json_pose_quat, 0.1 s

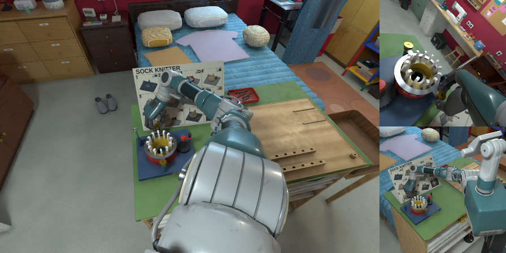R 400 -534 98, 1 0 -100, 53 85 0, 20, tips 14 28 124, 24 63 126, 7 63 125, -10 40 64, -21 40 57. Base. Head -70 50. Camera 79 -79 742, 22 -60 -77, -94 -34 0
{"arm": {"position": [0.400, -0.534, 0.098], "rotation": [0.003, 0.275, 0.961, 0.000], "gripper": 0.020, "thumb": [0.014, 0.028, 0.124], "index": [0.024, 0.063, 0.126], "middle": [0.007, 0.063, 0.125], "ring": [-0.010, 0.040, 0.064], "little": [-0.021, 0.040, 0.057]}, "base": [0.000, 0.000, 0.000], "head": [-1.220, 0.873]}

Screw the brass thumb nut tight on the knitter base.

{"arm": {"position": [0.399, -0.534, 0.098], "rotation": [0.003, 0.503, 0.864, 0.000], "gripper": 0.005, "thumb": [0.016, 0.038, 0.122], "index": [0.023, 0.056, 0.124], "middle": [0.006, 0.056, 0.123], "ring": [-0.010, 0.040, 0.061], "little": [-0.020, 0.040, 0.055]}}
